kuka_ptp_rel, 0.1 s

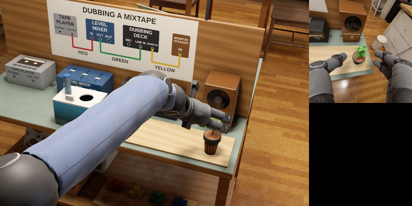R joints 133 51 -132 94 -37 2 -161, 1010 -398 151, 74 20 -64, 38 -91 16, 77, tips 0 -51 177, 15 49 178, -15 49 178. Torso joints 425. Base. Camera 271 -1103 841, 51 68 -53, 81 -58 4

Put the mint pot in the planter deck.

PTP_REL {A1 -0.92, A2 -0.46, A3 0.06, A4 -0.44, A5 0.38, A6 -0.59, A7 0.39}
GRIP(77.4)
